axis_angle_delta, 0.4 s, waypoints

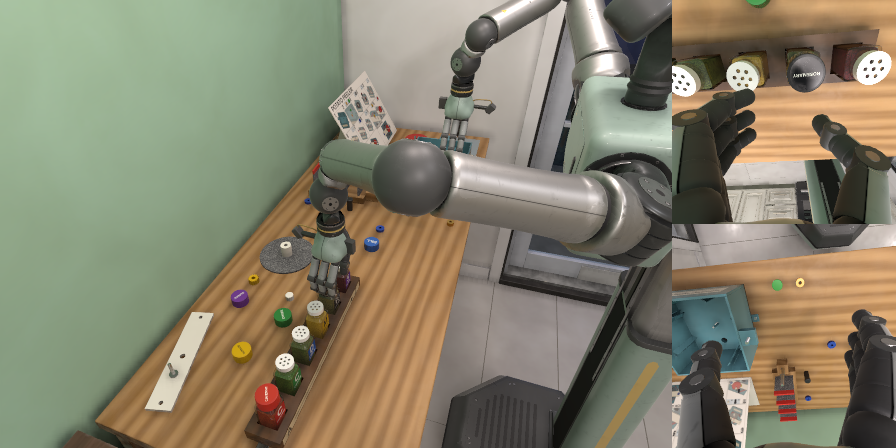R 400 -336 269, 1 0 -100, 0 100 0, 126, tips 0 -75 145, 23 74 147, 0 74 147, -23 74 147. L 566 212 161, -1 1 -100, -14 -99 0, 58, tips 0 39 145, 23 -37 147, 0 -37 146, -23 -37 147. Base. Camera 265 858 859, 33 -73 -60, -93 -37 -5

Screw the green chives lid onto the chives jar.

right position: -0.1 0.0 0.0; rotation: -0.74 -0.67 -0.03 0.1
left position: -0.1 0.0 0.1; rotation: -0.40 -0.11 -0.91 0.1; gripper: 5.8; thumb: 0.0 0.0 0.0; index: 0.0 0.0 0.0; middle: 0.0 0.0 0.0; ring: 0.0 -0.1 0.0
base: 4.2 0.1 0.0
